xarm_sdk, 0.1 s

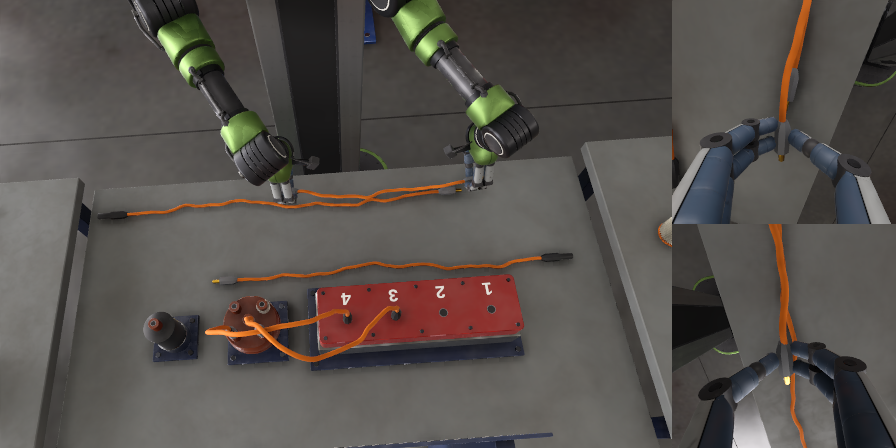R 246 -69 54, 6 8 -100, 99 -11 5, 11, tips 0 -13 144, 12 15 146, -12 15 146. L 244 342 48, 15 -1 -99, -98 -13 -14, 10, tips 0 13 143, 12 -15 146, -12 -15 145. Base. Camera 780 28 1040, -41 0 -91, 6 100 -3
right.set_servo_cartesian([246.0, -68.7, 54.0, 177.1, -4.9, 84.0])
right.set_gripper_position(75)
right.move_thumb(0.0, -13.3, 143.9)
right.move_index(11.5, 14.8, 146.3)
right.move_middle(-11.5, 15.1, 146.1)
left.set_servo_cartesian([243.7, 342.1, 48.1, -171.7, -1.6, -82.5])
left.set_gripper_position(70)
left.move_thumb(0.0, 12.7, 142.6)
left.move_index(11.5, -14.7, 145.5)
left.move_middle(-11.5, -15.0, 145.3)
base.move(0.0, 0.0, 0.0)

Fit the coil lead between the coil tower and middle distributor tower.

right.set_servo_cartesian([285.0, -104.2, 95.4, 174.3, -13.0, 76.4])
right.set_gripper_position(0)
right.move_thumb(0.0, 12.9, 128.9)
right.move_index(11.5, -9.4, 135.3)
right.move_middle(-11.5, -6.9, 136.2)
left.set_servo_cartesian([284.0, 299.2, 82.7, -166.2, -11.5, -76.1])
left.set_gripper_position(0)
left.move_thumb(0.0, -10.1, 130.2)
left.move_index(11.5, 6.0, 136.0)
left.move_middle(-11.5, 5.6, 135.9)
base.move(0.0, -0.1, 0.0)
